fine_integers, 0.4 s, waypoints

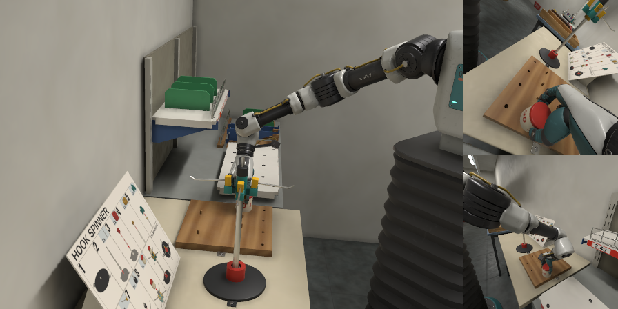R 225 -603 48, 0 0 -100, 72 69 0, 48, tips 15 15 124, 24 77 125, 7 78 125, -10 40 64, -22 39 58. Base. Camera 1223 509 764, -60 -72 -35, -78 62 6
22465,-60310,4752,12352,28865,12,4785,1504,1450,12438,2379,7703,12524,656,7766,12505,-970,4001,6423,-2154,3902,5818,0,0,0

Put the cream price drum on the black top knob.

24057,-59236,8652,12078,29404,170,3212,1610,3301,12129,2282,6708,12421,638,6771,12306,-967,3995,6034,-2064,4015,5428,10,4,1
